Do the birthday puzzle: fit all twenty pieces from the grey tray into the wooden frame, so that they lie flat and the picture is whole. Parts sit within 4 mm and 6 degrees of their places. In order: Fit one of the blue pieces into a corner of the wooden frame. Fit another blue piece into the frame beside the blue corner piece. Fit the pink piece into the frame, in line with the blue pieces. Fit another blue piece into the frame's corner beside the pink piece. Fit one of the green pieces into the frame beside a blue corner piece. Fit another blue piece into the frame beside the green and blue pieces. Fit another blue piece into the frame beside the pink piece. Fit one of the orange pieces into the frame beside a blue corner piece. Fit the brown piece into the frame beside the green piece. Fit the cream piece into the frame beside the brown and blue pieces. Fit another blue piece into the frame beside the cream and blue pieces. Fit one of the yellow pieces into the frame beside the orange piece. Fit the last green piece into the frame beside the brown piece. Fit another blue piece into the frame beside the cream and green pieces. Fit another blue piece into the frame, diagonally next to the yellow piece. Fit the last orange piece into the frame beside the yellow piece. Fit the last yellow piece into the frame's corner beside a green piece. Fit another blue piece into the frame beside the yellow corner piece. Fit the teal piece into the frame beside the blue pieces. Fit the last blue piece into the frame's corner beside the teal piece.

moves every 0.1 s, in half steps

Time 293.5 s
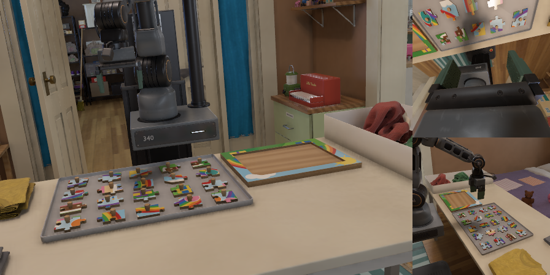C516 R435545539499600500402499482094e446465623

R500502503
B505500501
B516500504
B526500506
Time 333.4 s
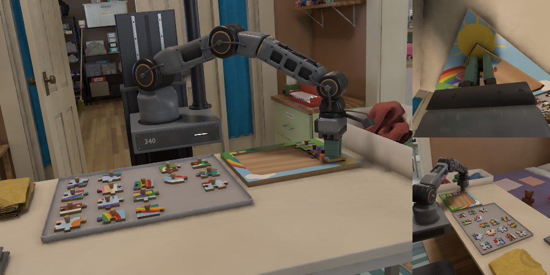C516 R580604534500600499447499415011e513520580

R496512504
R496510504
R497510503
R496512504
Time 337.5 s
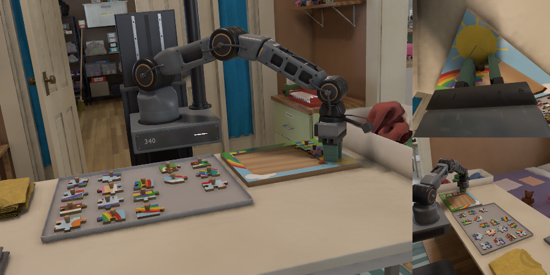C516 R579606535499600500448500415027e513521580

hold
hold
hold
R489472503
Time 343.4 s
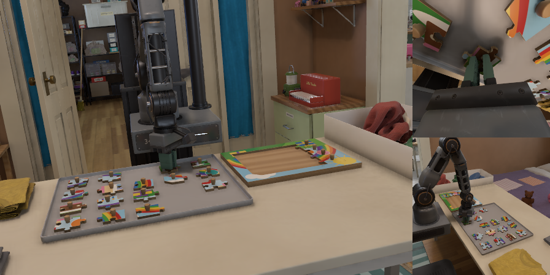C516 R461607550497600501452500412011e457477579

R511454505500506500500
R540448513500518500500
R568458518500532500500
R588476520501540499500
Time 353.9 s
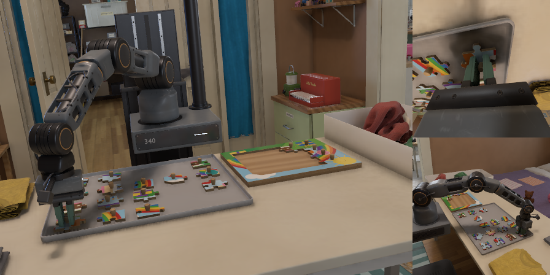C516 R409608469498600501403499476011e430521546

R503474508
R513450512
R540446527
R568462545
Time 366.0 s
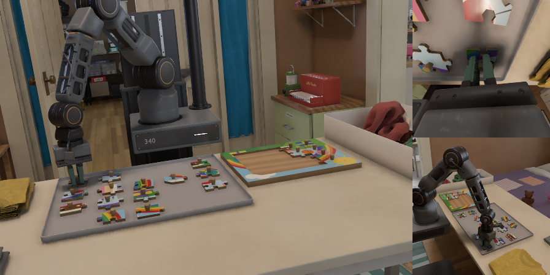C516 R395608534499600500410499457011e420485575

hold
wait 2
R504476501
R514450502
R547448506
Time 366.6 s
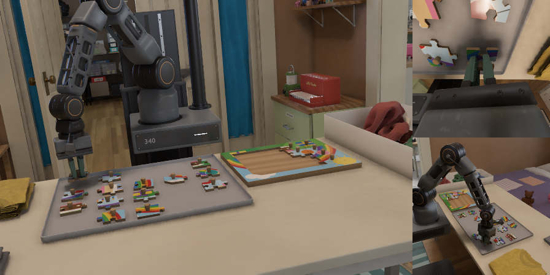C516 R398601534499600500410499457011e423482578

R581460508500498500500
R601480510
R608494511
R609500510500498497500
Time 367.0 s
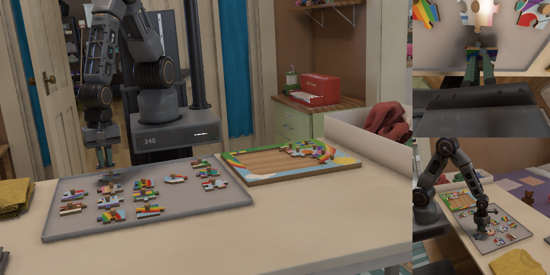C516 R420596536498600500410498456011e435475583

R609502510
R611502511
R611502511
R611502511
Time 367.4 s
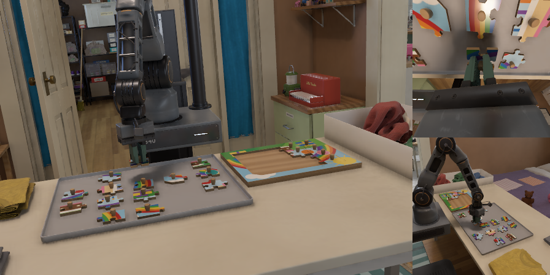C516 R444597537499600500411499455011e446473584

R611502511500498497500
R612502510
R611502508
R612502510500498500500
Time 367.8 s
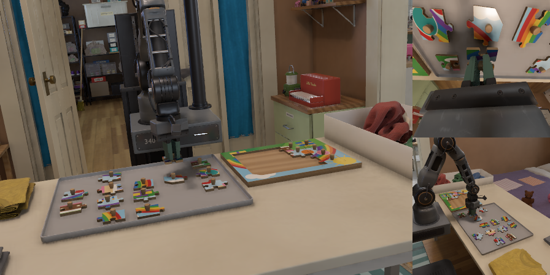C516 R466597539499600499411499454011e456473585

R612500510
R612502510500498497500
R611502508
R612502510
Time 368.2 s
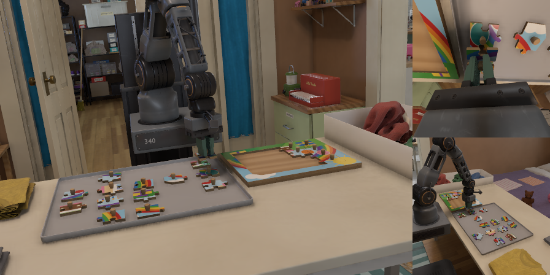C516 R490596540499600499412499453011e467475585

R612502510
R613502508500498500500
R615502510
R613502511500498497500
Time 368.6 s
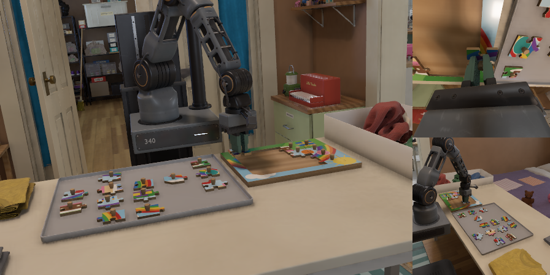C516 R518596542499600499412499452011e479479585

R612504510500498497500
R612504510
R612502510
R609502510
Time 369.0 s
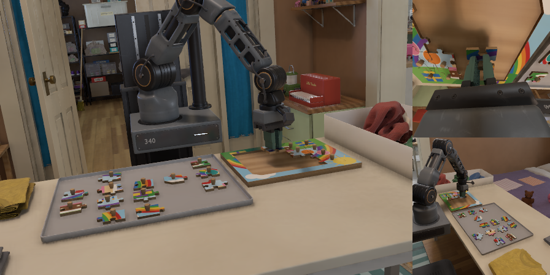C516 R542596543499600499413499452011e491486586

R602504509
R591508509500498500500
R574512507
R550516506
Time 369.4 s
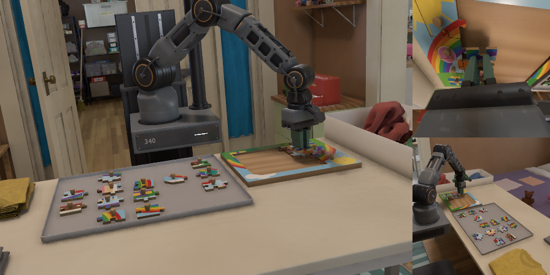C516 R559598544499600499413499451011e502496586

R528516505500500497500
R514512505
R504504501
hold
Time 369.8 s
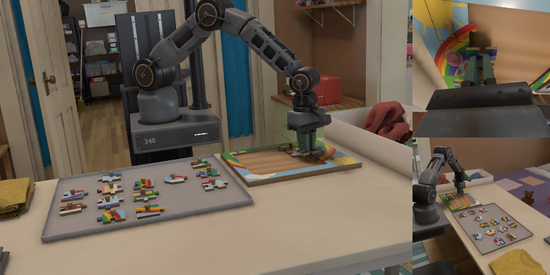C516 R563600544500600499413500451011e504499585

hold
hold
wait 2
R497512506500504500500
R494522506500508500500
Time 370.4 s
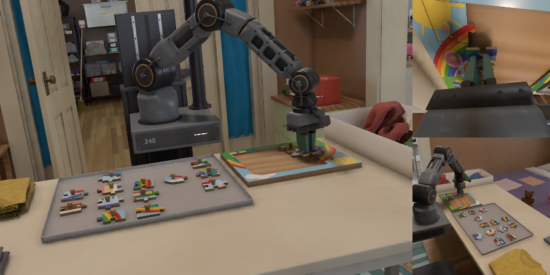C516 R563601545500600499412500453011e504500585

R496522504
R499516501
R500512503
R499510504
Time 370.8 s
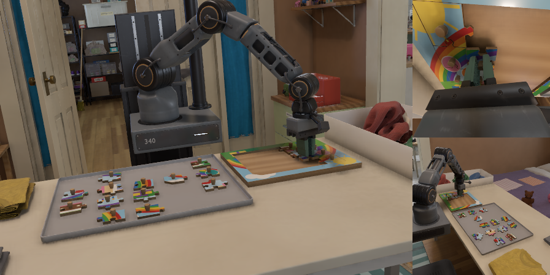C516 R563604545500600499411500454011e506501584

R499510504500502500500
R499508501
R499504501
hold
hold
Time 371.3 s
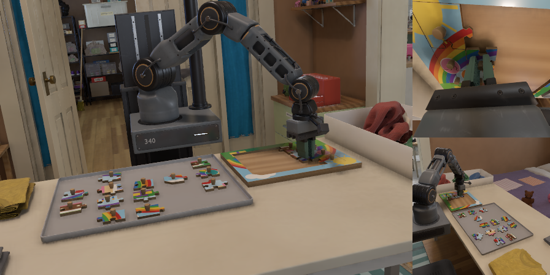C516 R563606545500600500411500455011e506502584

hold
hold
R499502504499500501516
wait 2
R499500501
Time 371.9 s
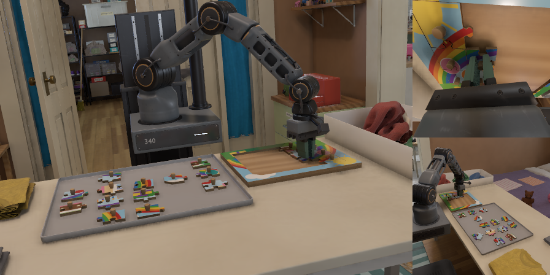C516 R563606545500600499411499455011e506502584

hold
hold
hold
hold
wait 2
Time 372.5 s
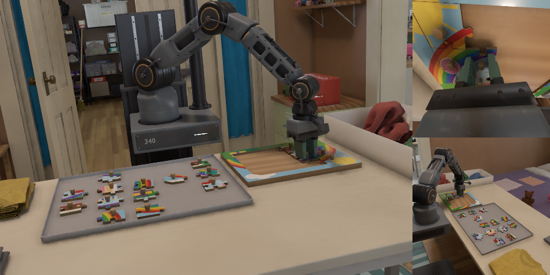C516 R563606545500600499411499455027e506502584

R493474499
R480448492
R448452476499498499500
R420476457500496500500
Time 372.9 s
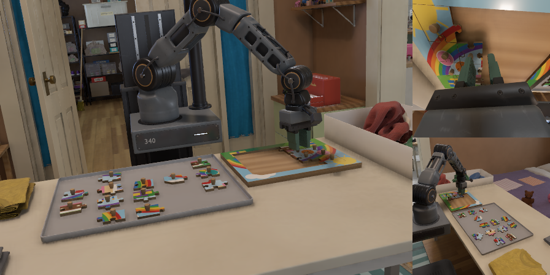C516 R555597541500600499411499454027e501496585

R405492449500496500500
R402498449500494500500
R402500449500494500500
R404500447500494500500
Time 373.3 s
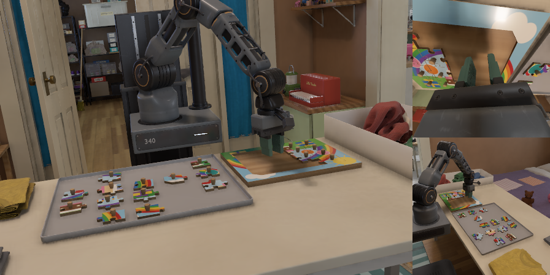C516 R534597529501600499413500450027e490490579

R402500446499494501500
R404500447499494501500
R404502447499494501500
R402502449501494501500
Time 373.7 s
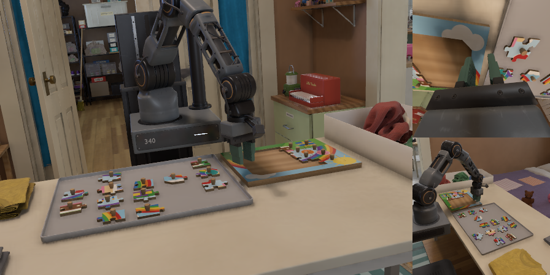C516 R512597517500600499416500446027e480487574

R402500449501494501500
R404500447499494501500
R404500447499492501500
R404502447499492501500
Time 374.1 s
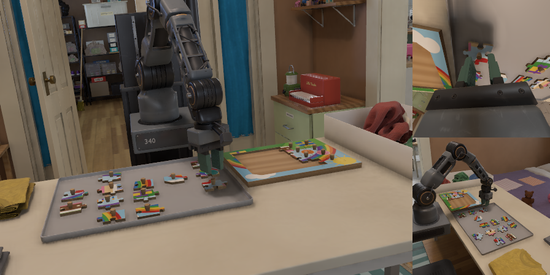C516 R491597505500600500419500441027e470488568

R404502447499494501500
R404500447500494500500
R404500447500494500500
R404502447499494501500
